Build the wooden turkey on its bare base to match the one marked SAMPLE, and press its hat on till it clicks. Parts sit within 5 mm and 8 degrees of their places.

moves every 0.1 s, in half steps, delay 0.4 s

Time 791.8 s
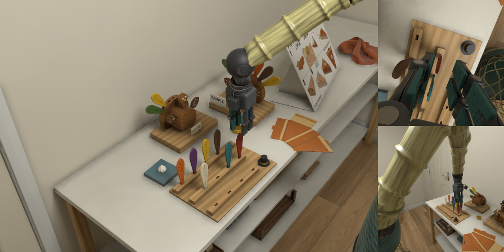C537 R529700514505600505575499434031e628578515

R500518500499500501500
R501532501
R500544503e481512512
R500542500e481514512
R501532501
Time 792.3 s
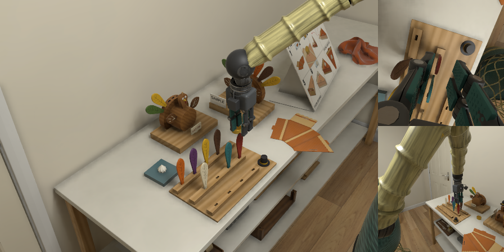C537 R529701514505600504575499434031e628578515

R503518500
R501506499
hold
R499498499500500500487
hold
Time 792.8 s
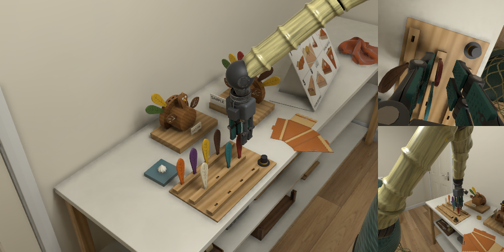C537 R530711515504600504575499434031e624581517

R500500500
hold
R500500500500500500482
hold
hold
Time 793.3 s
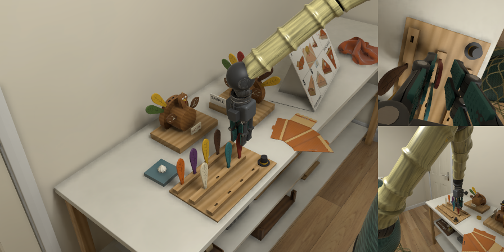C537 R529711515504600504575499434018e623581517

hold
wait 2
R501480499
R501456499e525490493
R500428497e539484490
R497408500e542480484
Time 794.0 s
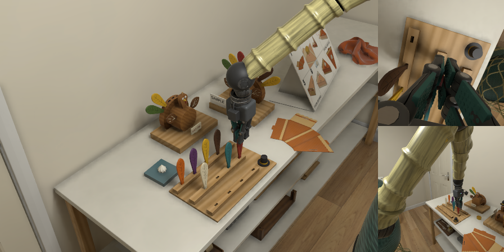C537 R530711515504600504575499434004e623581517

R490396505501502499500e536478479
R479394511503502497500e519480477
R460400520504500496500e488482475
R440412529505500494500e460484476
R425426537507500493500e434490477
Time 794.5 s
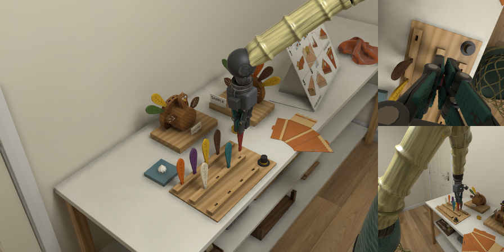C537 R529694515504600504575500434004e633576514

R418438541508500491500e419496479
R411450546510500493500e409504478
R407458547510500493500e402510479
R403466549511500494500e396518482
R401474550511498494500e393526482
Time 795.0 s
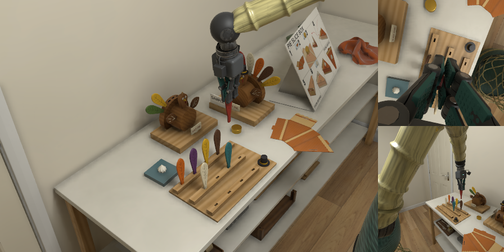C537 R515670522509599508575499434004e622573508

R401484553511498494500e389536484
R400492557511500491500e383546484
R402504559511500491500e382556486
R406518560512500492500e386568487
R416538561511500494500e395576492
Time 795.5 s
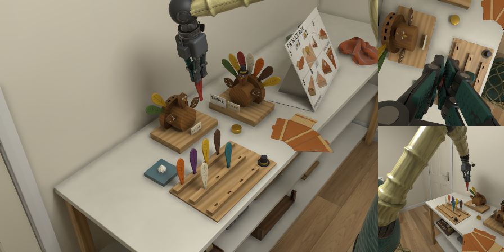C537 R490660535515598516575499434004e594579503

R431554559511498494500e409578497
R455568551510498495500e438562505
R481572537e469542512
R499556521
R506538511
